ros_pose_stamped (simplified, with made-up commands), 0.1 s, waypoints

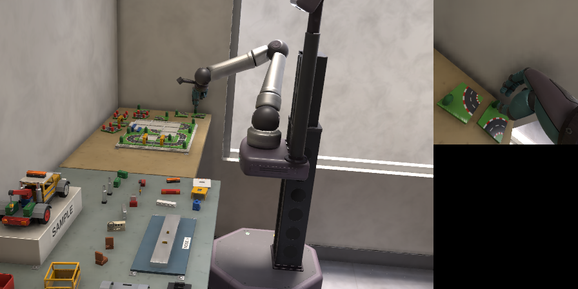R 385 -365 55, 4 -24 -97, 15 -96 25, 20, tips 15 29 125, 23 64 125, 7 64 126, -9 41 66, -21 39 59. Base. Camera 197 1762 623, 3 -94 -34, -100 -6 6
pose: {position: {x: 0.3848, y: -0.3651, z: 0.0545}, orientation: {x: 0.989, y: 0.079, z: 0.009, w: 0.124}}
gripper: {position: 0.0204}
thumb: {thumb_x: 0.0150, thumb_y: 0.0289, thumb_z: 0.1246}
index: {index_x: 0.0234, index_y: 0.0643, index_z: 0.1251}
middle: {middle_x: 0.0066, middle_y: 0.0643, middle_z: 0.1255}
ring: {ring_x: -0.0095, ring_y: 0.0405, ring_z: 0.0655}
little: {little_x: -0.0211, little_y: 0.0391, little_z: 0.0593}
base: {forward: 0.0000, left: 0.0000, turn_left: 0.000}

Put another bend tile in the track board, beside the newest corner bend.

pose: {position: {x: 0.3849, y: -0.3641, z: 0.0371}, orientation: {x: 0.989, y: 0.085, z: 0.009, w: 0.120}}
gripper: {position: 0.0213}
thumb: {thumb_x: 0.0151, thumb_y: 0.0292, thumb_z: 0.1246}
index: {index_x: 0.0234, index_y: 0.0645, index_z: 0.1251}
middle: {middle_x: 0.0066, middle_y: 0.0646, middle_z: 0.1256}
ring: {ring_x: -0.0096, ring_y: 0.0405, ring_z: 0.0645}
little: {little_x: -0.0208, little_y: 0.0390, little_z: 0.0594}
base: {forward: 0.0002, left: -0.0001, turn_left: 0.000}
